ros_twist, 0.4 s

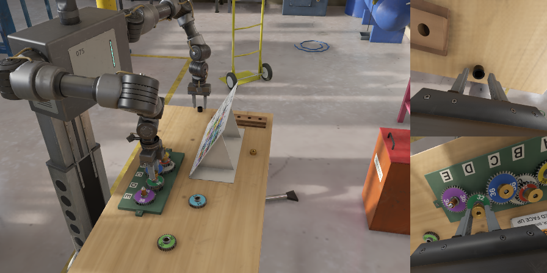R 327 -13 93, 0 0 -100, -26 97 0, 28. L 180 594 31, 0 0 -100, -96 -29 0, 44. Base. Camera 1032 -856 988, -41 72 -56, 88 48 -2

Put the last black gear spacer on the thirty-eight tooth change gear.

right_twist: {linear: {x: 0.001, y: 0.000, z: -0.025}, angular: {x: 0.00, y: 0.00, z: 0.00}}
right_gripper: {position: 0.001}
left_twist: {linear: {x: 0.000, y: 0.000, z: -0.014}, angular: {x: 0.00, y: 0.00, z: 0.00}}
left_gripper: {position: 0.044}
cmd_vel: {linear: {x: 0.000, y: 0.000}, angular: {z: 0.000}}
